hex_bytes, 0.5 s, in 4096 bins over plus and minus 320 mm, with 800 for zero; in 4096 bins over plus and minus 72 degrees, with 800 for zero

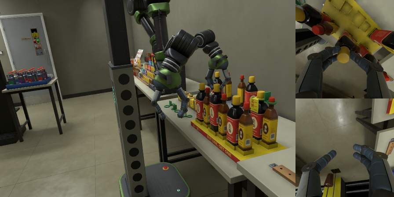R 54 255 644, 3 98 -21, 100 -1 9, 42, tips 0 -30 145, 12 29 147, -12 29 146. L 311 261 960, -2 100 2, 73 3 -68, 20, tips 0 18 143, 12 -18 146, -12 -20 146. Base. Camera 536, -3 29 96, 99 10 0

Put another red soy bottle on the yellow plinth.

800800800800800800AB18008008008008008008008008008168008787FD7E6804F61800800800800800800800800800800800800
